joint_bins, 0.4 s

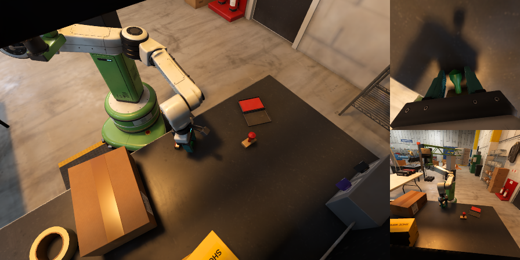R joints -116 78 90 71 -70 -80 134, 455 594 19, -3 19 -98, 100 -2 -3, 45. Torso joints 444. Camera 810 688 713, -52 -11 -85, -18 98 -2

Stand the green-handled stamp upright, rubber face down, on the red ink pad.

154 125 116 59 94 96 176 123 128
